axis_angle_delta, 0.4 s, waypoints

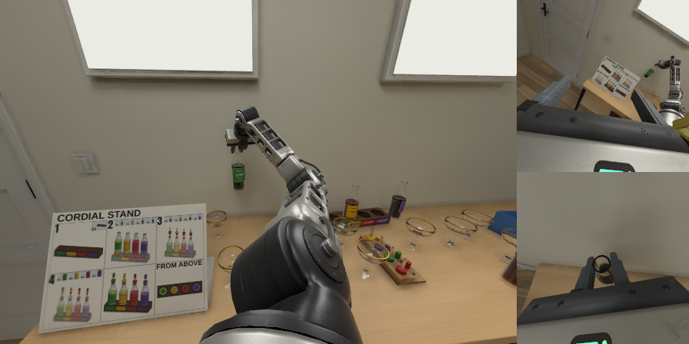R 277 -787 375, 39 -63 -67, -85 -53 0, 27. L 344 236 569, 52 -78 -33, -78 -60 19, 110. Base. Head -80 21. Camera 57 -92 546, 17 -92 -35, -98 -18 0

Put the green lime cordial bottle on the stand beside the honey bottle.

right position: -14.3 -2.3 1.1; rotation: -0.06 0.04 1.00 3.3; gripper: 1.7
left position: 0.0 0.1 0.0
base: 0.0 0.0 0.0
